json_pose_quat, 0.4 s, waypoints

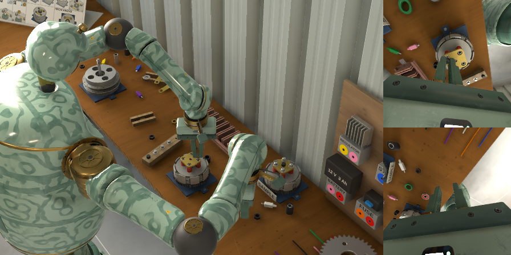R 401 -403 151, -1 0 -100, -71 -71 0, 26. L 446 -120 112, 1 0 -100, -81 59 -1, 8. Base. Camera -287 -1234 1363, 41 64 -65, 82 -57 -4
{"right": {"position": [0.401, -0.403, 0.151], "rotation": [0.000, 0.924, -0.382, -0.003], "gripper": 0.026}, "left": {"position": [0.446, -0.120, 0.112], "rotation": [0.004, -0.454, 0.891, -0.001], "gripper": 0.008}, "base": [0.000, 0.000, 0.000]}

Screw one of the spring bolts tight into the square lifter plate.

{"left": {"position": [0.447, -0.120, 0.100], "rotation": [0.000, -0.454, 0.891, 0.001], "gripper": 0.000}}
